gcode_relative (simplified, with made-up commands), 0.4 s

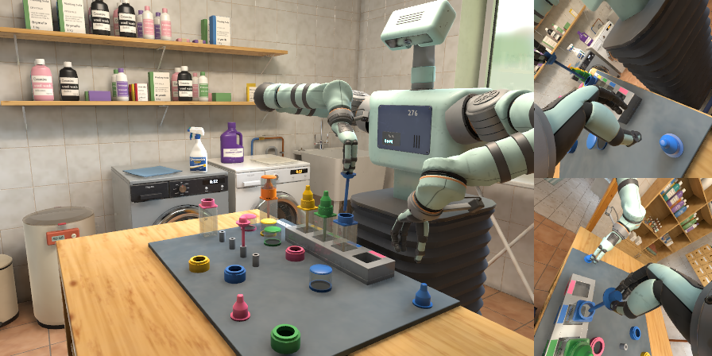R 321 44 1122, 0 0 -100, 49 87 0, 14, tips 12 26 104, 17 54 105, 4 51 104. L 324 248 972, 0 0 -100, 28 96 0, 44, tips 13 -11 104, 18 -68 105, 3 -68 105. Base. Camera 979 761 1284, -50 -84 -19, -86 51 0

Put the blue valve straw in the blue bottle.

T1 G91 G1 X-0.4 Y0.6 Z-0.3 A0.0 B0.0 C0.0 S0.2
T2 G91 G1 X0.2 Y38.4 Z-25.8 A0.1 B-0.3 C1.4 S44.3
